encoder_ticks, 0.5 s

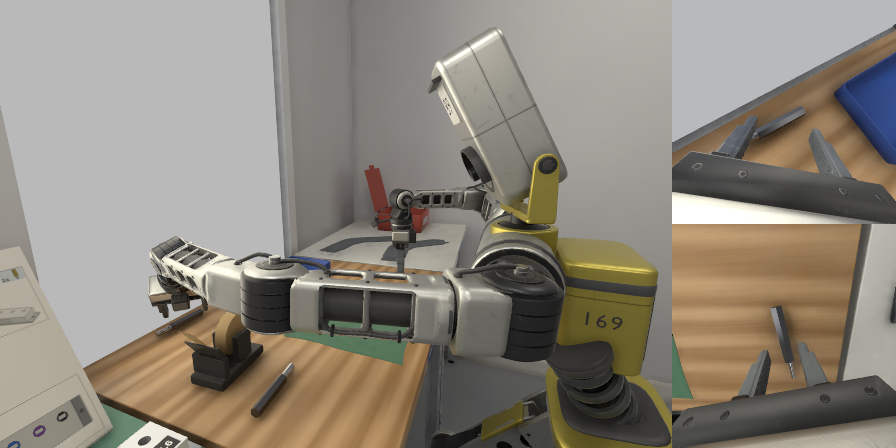R joints 122 76 -114 121 -80 93 -151, 351 -324 41, 0 0 -100, 25 -97 0, 39. L joints 93 24 -94 40 -67 55 -31, 711 177 47, 48 -42 -77, -66 -75 0, 72. Torso joints 241. Base. Camera 65 653 386, 45 -87 -20, -89 -46 -3
3434,2917,752,3426,1135,3101,330,39,3105,2320,974,2505,1290,2674,1692,72,241,0,0,2048

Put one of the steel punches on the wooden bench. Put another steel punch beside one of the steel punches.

3423,2902,686,3413,1100,3033,321,36,3056,2244,987,2374,1300,2640,1651,69,241,0,0,2048
